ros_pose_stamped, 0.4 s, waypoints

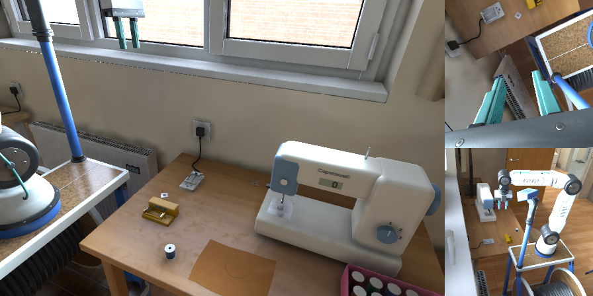R 341 347 497, 9 -6 -99, -20 -98 4, 36. Camera 916 -306 611, -32 81 -49, 92 39 4
pose: {position: {x: 0.3412, y: 0.3471, z: 0.4965}, orientation: {x: 0.993, y: -0.102, z: 0.049, w: 0.026}}
gripper: {position: 0.0360}

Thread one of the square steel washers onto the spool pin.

pose: {position: {x: 0.4147, y: 0.3290, z: 0.3663}, orientation: {x: 0.967, y: -0.222, z: 0.109, w: 0.059}}
